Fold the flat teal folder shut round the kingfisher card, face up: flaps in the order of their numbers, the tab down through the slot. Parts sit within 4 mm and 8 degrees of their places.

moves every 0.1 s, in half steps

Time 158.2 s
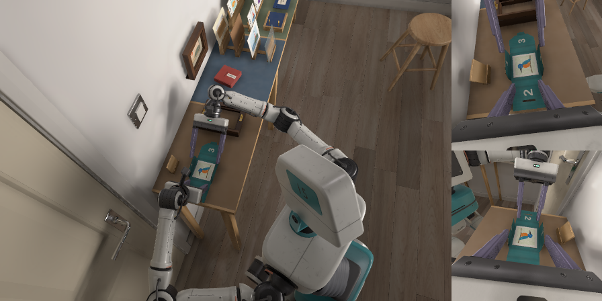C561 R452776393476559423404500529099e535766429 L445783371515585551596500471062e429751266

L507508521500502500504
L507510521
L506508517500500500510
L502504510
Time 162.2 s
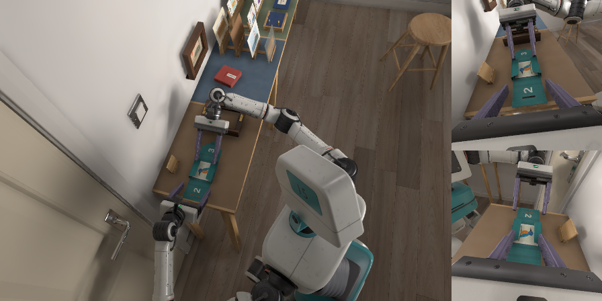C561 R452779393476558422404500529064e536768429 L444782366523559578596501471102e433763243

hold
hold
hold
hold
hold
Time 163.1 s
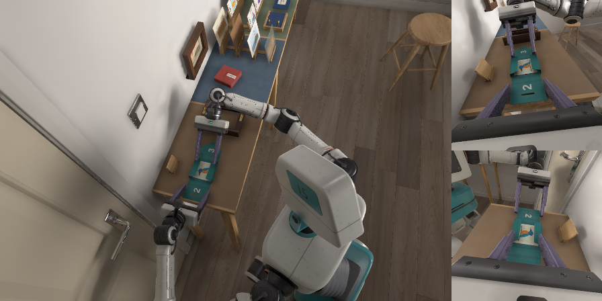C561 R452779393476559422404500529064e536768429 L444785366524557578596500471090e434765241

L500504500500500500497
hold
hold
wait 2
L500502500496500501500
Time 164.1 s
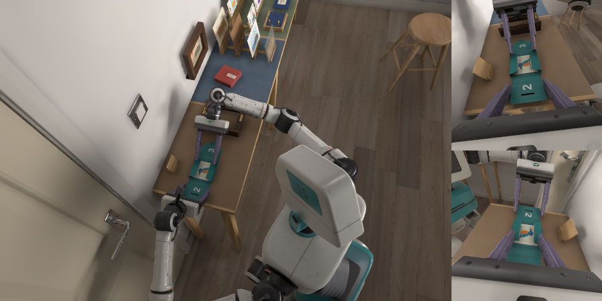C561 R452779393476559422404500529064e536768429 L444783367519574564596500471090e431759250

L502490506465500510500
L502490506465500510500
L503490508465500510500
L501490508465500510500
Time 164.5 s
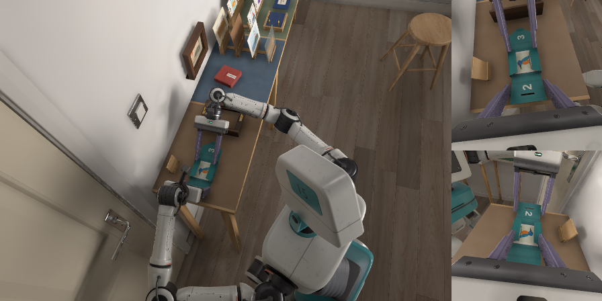C561 R452779393476559422404500529064e536768429 L444781368512590542596500471090e429748267

L501492508465500510500
L503492508467500510500
L503494509467500510500
L504494511465500510500
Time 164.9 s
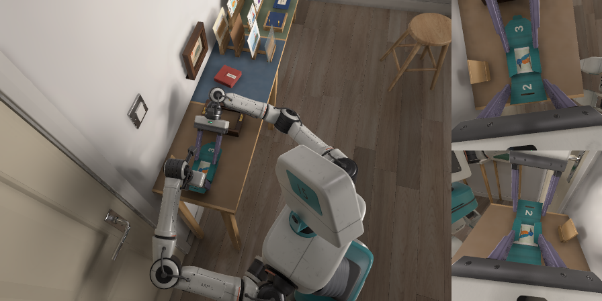C561 R452779393476559423404500529064e536768429 L445779370505598517596500471090e433739286

L504494511465500510500e538458582
L504494511467500508500e545456577
L502496512467500510500e553458576
L502498510471502508500e554466568
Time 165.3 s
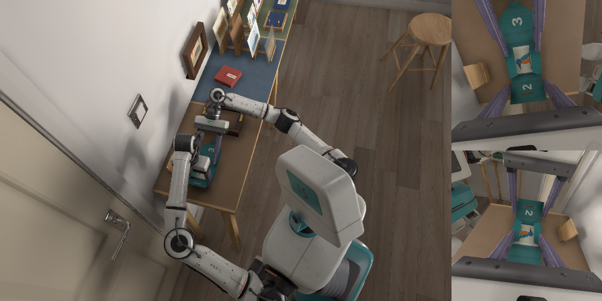C561 R452779393476559422404500529064e536768429 L446778372497599490596500471090e443729304

L499500503494500502500e517478511
L498504494519500493500e474492452
L496506489528500490500
L497504491531500491500
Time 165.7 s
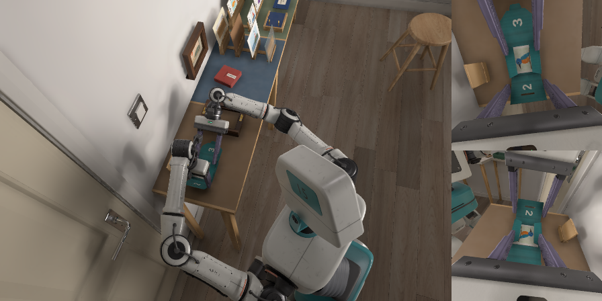C561 R452779393476558422404500529064e536768429 L445779371500600502596500471090e442727298

L497504492531500491500
L497504492528500490500
L497506492528500490500e469540432
L497506492529500492500
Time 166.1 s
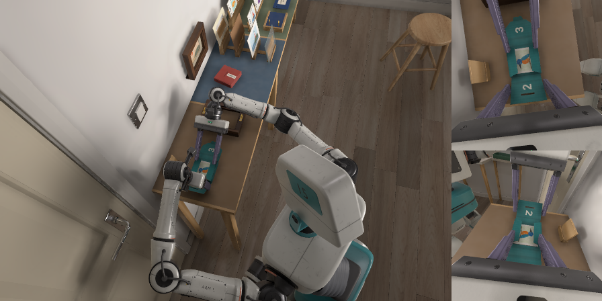C561 R452779393476558422404500529064e536768429 L445780369507596526596500471090e434733282

L497506492528500490500
L498504494526500490512
L499502496515500495500
L499500498504500499500
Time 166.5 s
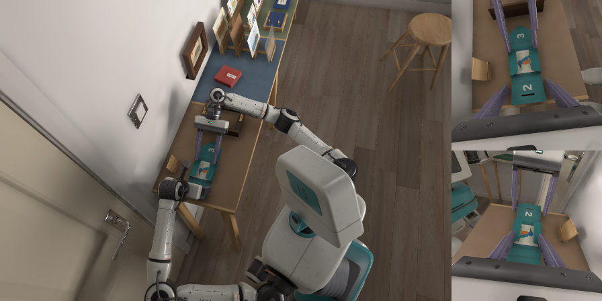C561 R452779393476558422404500529064e536768429 L444780368512591540596500471102e430740269

hold
L500502500
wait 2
R500504500500500500503 L492484473496500501469
L482470445492500503460
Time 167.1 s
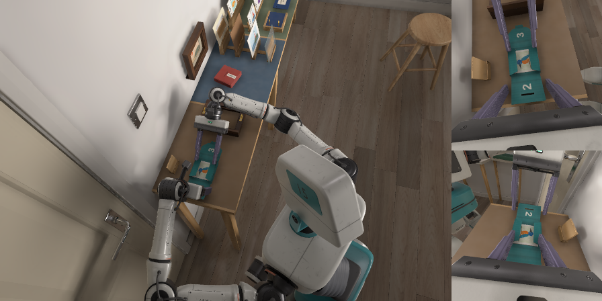C561 R452779393476558422404500529064e536768429 L444779366512591539596500471102e431739268

L479482431496500501460
L480506433502502499460
L488530460503502497468
L497542491501500497500
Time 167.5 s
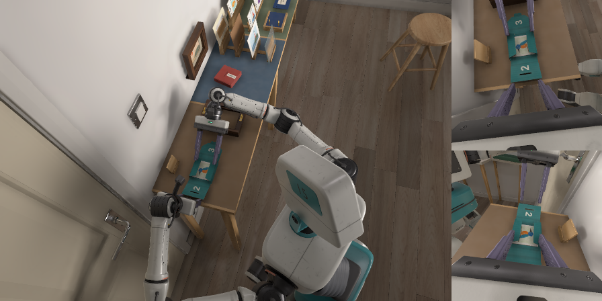C561 R452779393476558422404500529067e536768429 L440779353512591539596500470062e431742256

L504526511504500499500
L505498519512500498500
L508474527521500494500
L510458533526500490500
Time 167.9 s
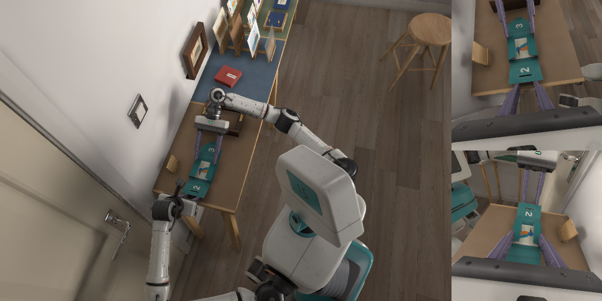C561 R452779393476558422404500529067e536768429 L441780357514587547596501471038e431745254

L514452544528500490500
L515456554531500491500
L517468560529500492500
L517480558527500492500e497516503
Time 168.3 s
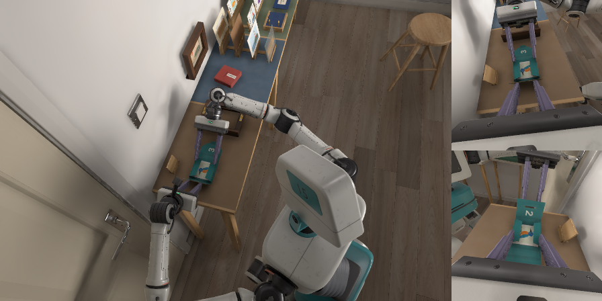C561 R452779393476558422404500529067e536768429 L444771368520574565596500471038e430748254

L516492556527500492500e497522503
L517502551527500492500e498524505
L514510546521500493500
L512514538511500496500
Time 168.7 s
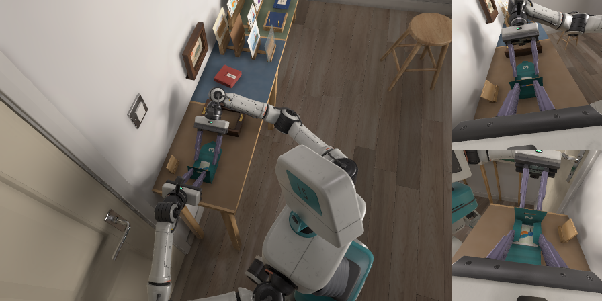C561 R452779393476558422404500529067e536768429 L447771378523561576596500471038e430752256

L509516531506500498500
L506516521
L504518516
L502520512
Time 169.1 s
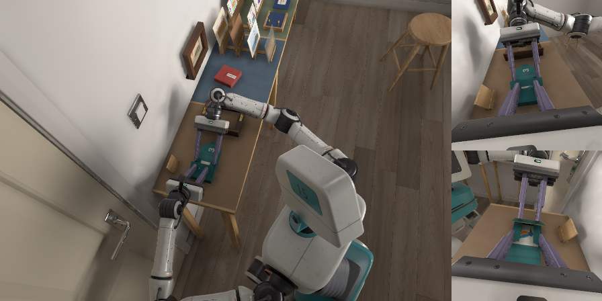C561 R452779393476558422404500529067e536768429 L450775385524557578596500471038e429754259

L501520508
R501502502502500499514 L500518506
R503496508 L501516504
R505490515500500500537 L501514502
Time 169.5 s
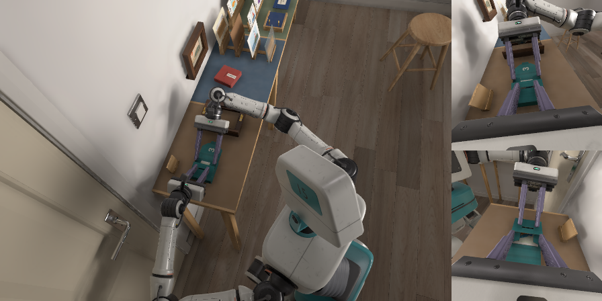C561 R452779394476559423404500529075e536768430 L450778386524557578596500471038e429756260

R505492519500500500500
R504498518
R502502512
hold
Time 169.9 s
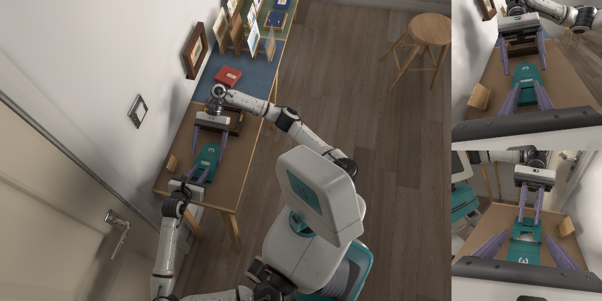C561 R453778397476559423404500529104e536767430 L450779386524557578596500471038e429756260

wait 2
R500500500500500500460
R500500500500500500460
R500500500500500500460
hold
